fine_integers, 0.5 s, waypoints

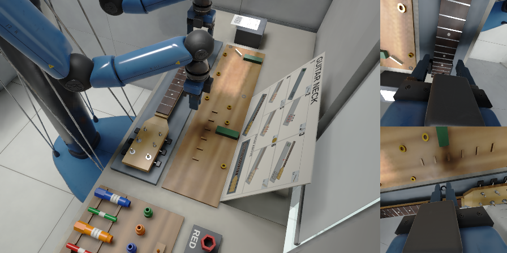R 485 -9 94, 0 1 -100, -1 -100 -1, 14. L 392 320 81, 0 0 -100, -100 1 0, 68. Base. Camera 631 -536 742, -16 55 -82, 94 33 3
48545,-940,9365,-31359,218,-60,1447,39227,31994,8072,-22115,22294,18,6790,0,0,0

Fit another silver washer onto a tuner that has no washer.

43618,-12693,9283,-31416,220,34,1178,39213,32003,8074,-22112,22298,15,6790,-4,7,-2
